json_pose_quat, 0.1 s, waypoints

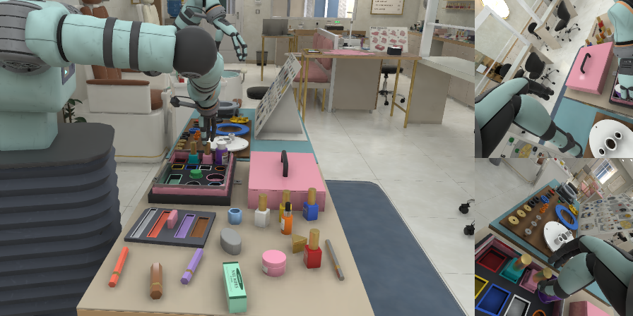R 430 73 88, -6 1 -100, 42 91 -2, 32, tips 12 18 104, 18 61 105, 3 64 105. L 516 205 309, 0 0 -100, -71 71 0, 81, tips 13 10 103, 18 -89 104, 3 -90 105. Base. Camera 268 -1072 466, 20 91 -35, 98 -21 2
{"right": {"position": [0.430, 0.073, 0.088], "rotation": [0.029, -0.217, -0.976, 0.002], "gripper": 0.032, "thumb": [0.012, 0.018, 0.104], "index": [0.018, 0.061, 0.105], "middle": [0.003, 0.064, 0.105]}, "left": {"position": [0.516, 0.205, 0.309], "rotation": [0.001, 0.384, -0.923, 0.001], "gripper": 0.081, "thumb": [0.013, 0.010, 0.103], "index": [0.018, -0.089, 0.104], "middle": [0.003, -0.090, 0.105]}, "base": [0.000, 0.000, 0.000]}

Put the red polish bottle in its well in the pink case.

{"right": {"position": [0.458, -0.044, 0.116], "rotation": [0.031, -0.216, -0.976, 0.003], "gripper": 0.037, "thumb": [0.012, 0.015, 0.104], "index": [0.018, 0.064, 0.105], "middle": [0.003, 0.065, 0.105]}, "left": {"rotation": [-0.001, 0.384, -0.923, 0.001]}}
